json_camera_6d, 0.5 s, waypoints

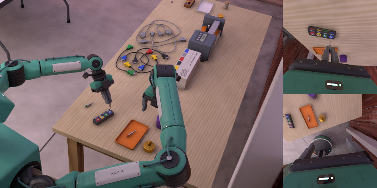R 63 82 1504, -9 73 67, 84 42 -35, 110. L -163 34 1873, 29 89 36, 68 -46 57, 8. Camera 1396, 9 -73 -67
{"right": {"position": [0.063, 0.082, 1.504], "rotation": [0.540, -0.533, 0.652, 0.837, 0.420, -0.350], "gripper": 0.110}, "left": {"position": [-0.163, 0.034, 1.873], "rotation": [-0.672, -0.073, 0.737, 0.680, -0.455, 0.574], "gripper": 0.008}}

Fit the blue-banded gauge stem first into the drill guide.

{"right": {"position": [0.064, 0.082, 1.504], "rotation": [0.540, -0.533, 0.651, 0.837, 0.420, -0.351], "gripper": 0.110}, "left": {"position": [-0.163, 0.037, 1.875], "rotation": [-0.689, -0.122, 0.715, 0.680, -0.450, 0.579], "gripper": 0.000}}
